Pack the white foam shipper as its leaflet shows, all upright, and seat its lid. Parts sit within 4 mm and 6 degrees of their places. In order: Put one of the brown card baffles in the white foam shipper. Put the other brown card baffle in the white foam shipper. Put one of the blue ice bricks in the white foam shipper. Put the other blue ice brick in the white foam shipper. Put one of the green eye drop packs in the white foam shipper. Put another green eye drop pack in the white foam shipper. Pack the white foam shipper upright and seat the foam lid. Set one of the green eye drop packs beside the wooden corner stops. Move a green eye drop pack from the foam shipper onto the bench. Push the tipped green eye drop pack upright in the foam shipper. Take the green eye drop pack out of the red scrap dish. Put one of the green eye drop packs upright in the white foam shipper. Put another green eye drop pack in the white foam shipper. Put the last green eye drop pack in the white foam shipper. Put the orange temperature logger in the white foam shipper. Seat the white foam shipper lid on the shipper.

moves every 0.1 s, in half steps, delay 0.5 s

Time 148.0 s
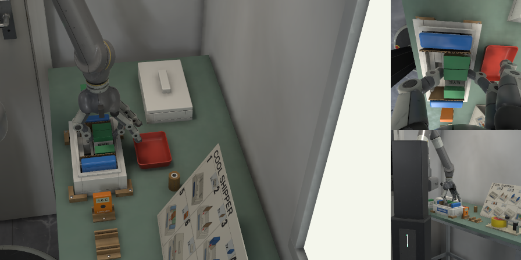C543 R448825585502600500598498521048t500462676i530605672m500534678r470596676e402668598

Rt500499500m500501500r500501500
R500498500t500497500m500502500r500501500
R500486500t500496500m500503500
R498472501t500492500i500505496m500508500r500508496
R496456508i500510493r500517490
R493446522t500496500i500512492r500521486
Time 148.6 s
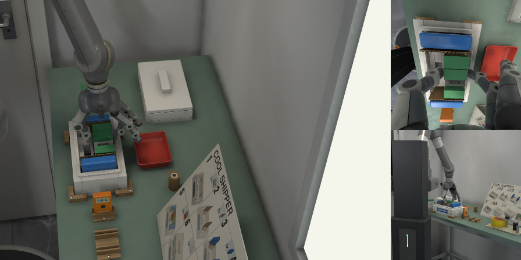C543 R448824585502600500598498521050t500462676i530605672m500535678r470595676e402668598

R486456552500502500500i500513490r500516489
R479474581r500512491e438500529
R471490598500502500500r500507494e439512542
R469498602500502500500i500505496r500505496e444518542
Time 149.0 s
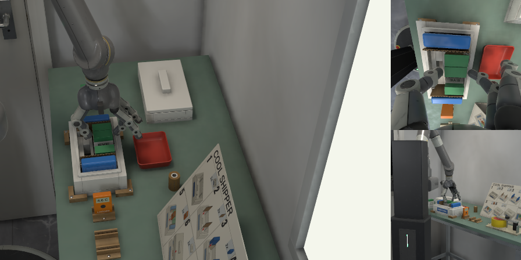C543 R448820586502600500598498521061t500456676i530607670m500541678r470600674e400666597

R469500602500502500500i500505496
R470500604500502500500i500504496
R470500604501502502500i500502498
R469504602501502502500i500503497
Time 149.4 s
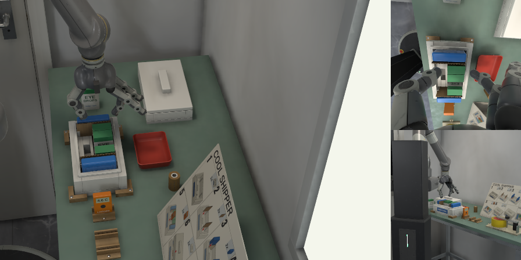C543 R444812599503600501598497519067t500454676i530619662m500544678r470621660e387662598

R472514592
R477524577
R487528549502500499500i500504496
R494526520
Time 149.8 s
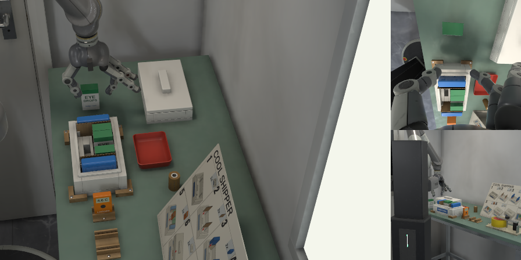C543 R438812622503600500598497517067t500454676i530622659m500544678r470625657e374667608

R499514503
Ri500504496
hold
hold
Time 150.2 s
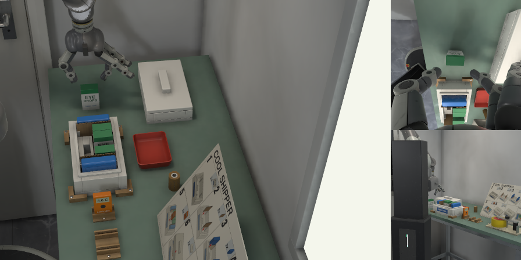C543 R432816641502600500599498517067t500454676i530622659m500544678r470624657e368674615

R500510500e498510508
R502520499
R501534502
R500542500
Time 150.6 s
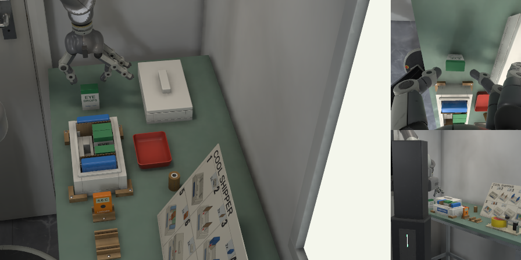C543 R432818642503600500599497517067t500454676i530622659m500544678r470624657e368676618

R502536499
R501524497
R499512498
hold
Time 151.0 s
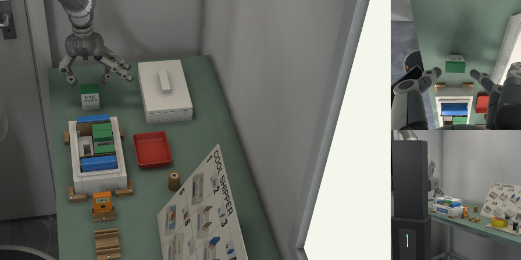C543 R432821642503600500599497517067t500454676i530622659m500544678r470624657e368678619

R500500500
hold
Rt500504500i500503497m500496500
Rt500505500m500495500
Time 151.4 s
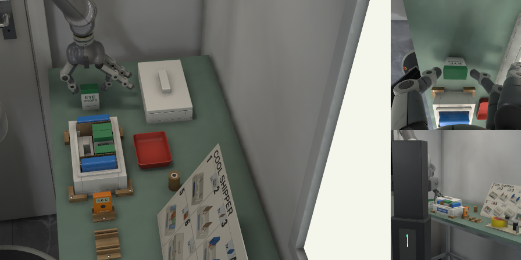C543 R432829642502600500599497517067t500454676i530622659m500544678r470624657e371682622

Rm500495500
Rt500505500i500503497m500495500
Rt500505500m500495500
Rt500505500m500495500
Rt500505500m500495500
Rt500501500m500498500
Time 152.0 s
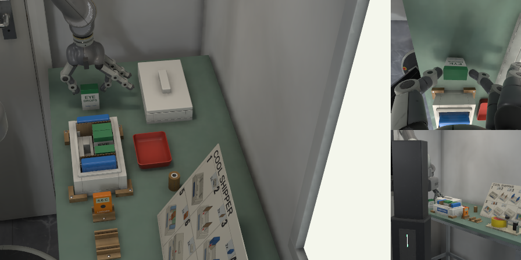C543 R432829642503600501599497517060t500457676i530621660m500541678r470624657e371682623

Rt500503499i500502498m500493498r500497502
Rt500506499i500498501m500488497r500493506
R500498500t500507498i500494504m500488497r500492506
R500488500t500509498i500494505m500488497r500492506
R500474500i500496503r500492506
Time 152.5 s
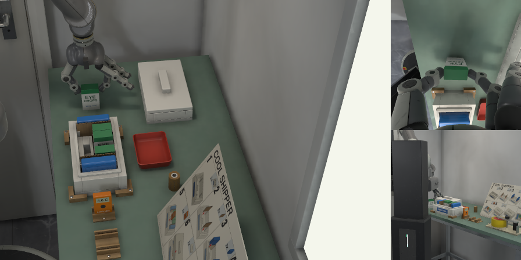C543 R432829642503600501599497517051t500462676i530620661m500536678r470624657e371682622

R500450500i500498501r500492505
R501428497r500492505
R503412491i500497502r500492505
R506408480i500495503r500492505e474452453
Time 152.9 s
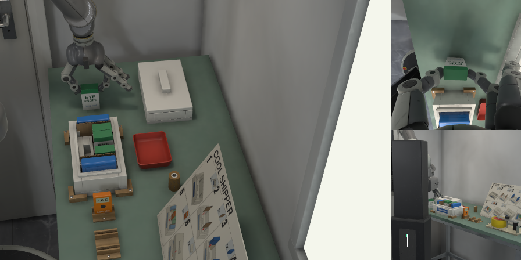C543 R432828642503600501599497517049t500462676i530612667m500534678r470617663e371682622

R512420456r500492505
R519438435r500491504
R526462416498498501500i500497502r500494503
R528484405
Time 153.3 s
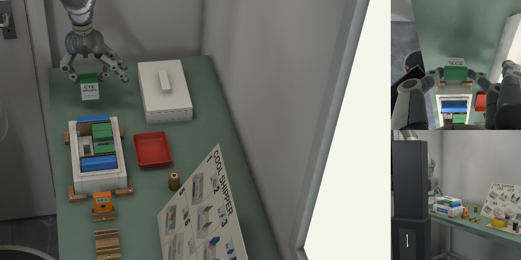C543 R432816641503600501599497517049t500462675i530609669m500534678r470608669e368676617

R531496401
R529498402498498501500i500500499r500498501
R527500403e532484472
R527500403i500499500r500499500
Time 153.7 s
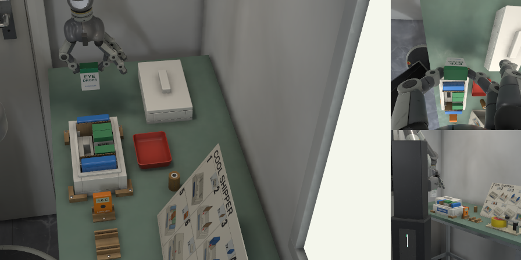C543 R435800630503600501599497517049t500462675i530604672m500534678r470597675e365664606

R527500403499498498500i500495502
R527500403
R525502410i500495502
R523504425498498501500i500496502
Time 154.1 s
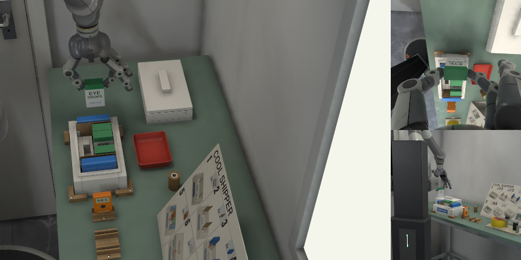C543 R441799609502600501598498518049t500462675i530602674m500534678r470595676e372658596

R516510451
R509514473
R502510489
hold
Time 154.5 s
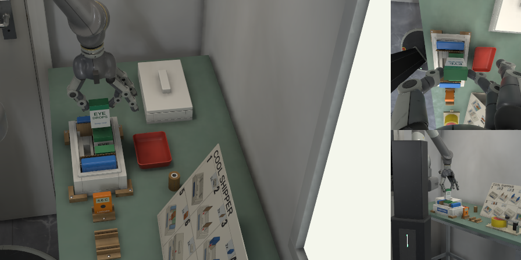C543 R447799587503600502598497519049t500462675i530598675m500534678r470594676e380655588

hold
R500510500
R500524500500502500500
R498540501
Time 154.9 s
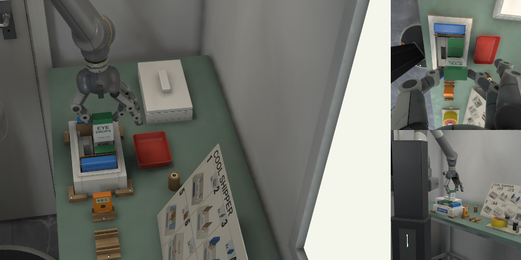C543 R450801578502600501598498520049t500462675i530594677m500534678r470594676e387655585

R500552500e540528529
R500556500
R500556500
R499554498
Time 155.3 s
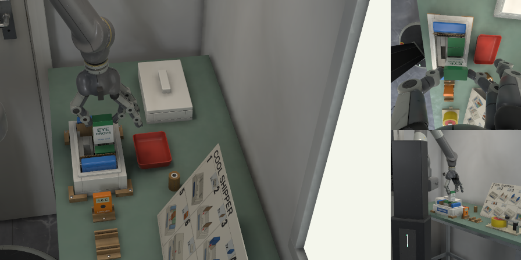C543 R450803578502600501598498520049t500462675i530594677m500534678r470594676e388655586

R499548498
R500536500
R500524500
R500512500
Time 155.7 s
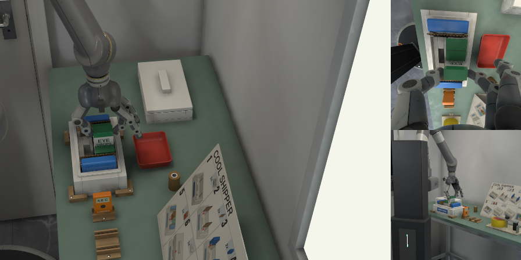C543 R450814578502600500598498520049t500462675i530594677m500534678r470594676e396661591

hold
hold
Rt500504499m500494499
R500500500t500499500m500499500
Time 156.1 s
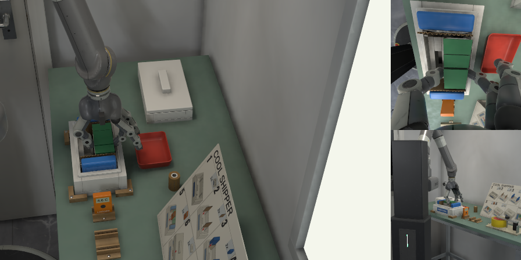C543 R450824578502600500598498520049t500462675i530594677m500534678r470594676e406667593

Rt500498500m500501500
R500496500t500497500m500502500
R500486500t500496500m500504500
R502474499t500493500i500509496m500507500r500509496
R502456492i500517491r500519490
R500444478i500521487r500520488
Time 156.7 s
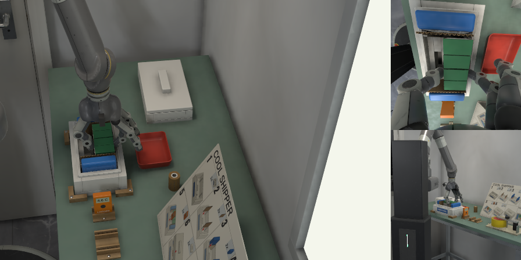C543 R450825578502600501598498520050t500462675i530594677m500535677r470594676e407667593

R503454450i500519487r500516489
R508474421i500514490r500512490
R510490402i500508493m500501501r500509493e526492459
R507498395498498501500
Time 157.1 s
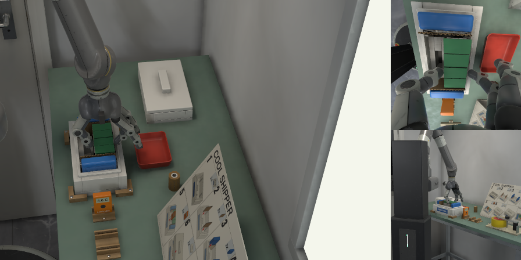C543 R450822578502600501598498520058t500458675i530596676m500539678r470596675e405665592

R507500395i500504496r500503498
R509502396i500503497
R510512405i500503497
R508520421i500503497
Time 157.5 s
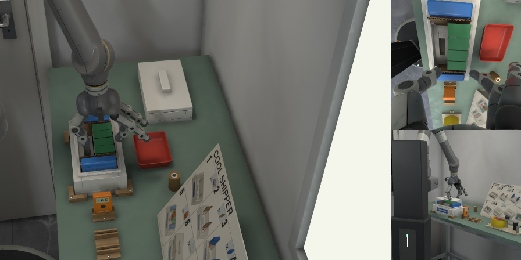C543 R451812567503600501598497520066t500454675i530621661m500543678r470618662e401659584

R503524450499500498500i500503497
R499524477i500507494
R500514493i500507494
R500504500i500507493
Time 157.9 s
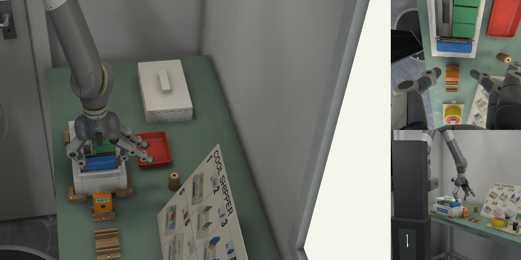C543 R452812544502600501598498521067t500454675i530620661m500544678r470625657e409658573

Ri500503497
Ri500502498
Ri500503498
Ri500504496
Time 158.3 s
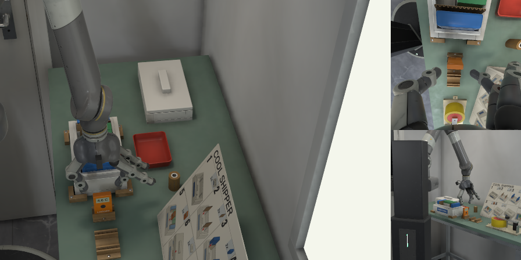C543 R453817532502600501598497521067t500454675i530618662m500544678r470625657e418661565

Ri500502498
R502498499
hold
hold
